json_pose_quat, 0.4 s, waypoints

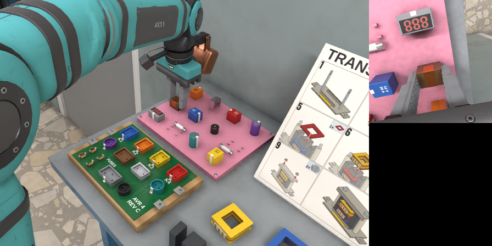R 627 256 35, 1 1 -100, 4 100 1, 31. Camera 116 -242 541, 57 52 -63, 70 -71 4
{"arm": {"position": [0.627, 0.256, 0.035], "rotation": [0.004, 0.018, 1.000, 0.004], "gripper": 0.031}}

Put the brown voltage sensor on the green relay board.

{"arm": {"position": [0.623, 0.254, 0.052], "gripper": 0.001}}
